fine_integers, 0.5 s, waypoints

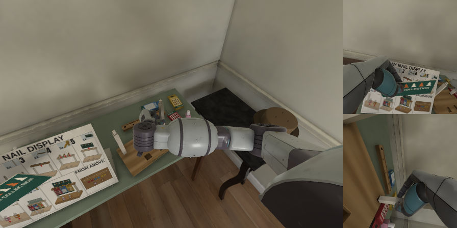R 611 -164 899, 28 -72 -63, 95 31 7, 4, tips 22 40 153, 25 73 155, 9 56 79. L 406 393 1060, 23 -70 -68, -95 -31 1, 0, tips 22 -51 153, 25 -69 154, 9 -56 79. Base. Camera 140 -30 1511, 60 -25 -76, -38 -92 0
61119,-16368,89889,13920,18642,-5819,426,2200,4013,15272,2460,7322,15482,903,5635,7860,40555,39294,105995,20378,-14672,8842,0,2174,-5117,15290,2450,-6930,15430,865,-5629,7856,0,0,0

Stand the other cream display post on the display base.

61149,-16208,89680,13947,18717,-5887,0,2407,5092,14976,2539,6211,15131,904,5636,7848,40562,39304,105957,20362,-14679,8833,0,2273,-6199,14884,2577,-6000,15118,864,-5578,7885,-4,-1,-2
